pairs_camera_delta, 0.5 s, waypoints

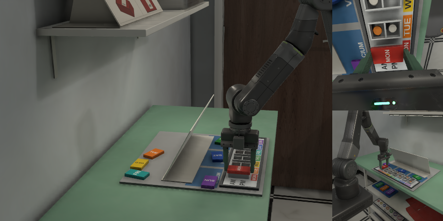R 227 177 1455, 2 96 29, 97 5 -24, 69. Base. Camera 645, -3 -96 -29

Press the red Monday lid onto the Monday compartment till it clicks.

position x=-1 y=-2 z=+0 rotation rx=+0.0 ry=+0.0 rz=+0.1 grip=-10 | base forward=+0 left=+0 turn_left=+0.0
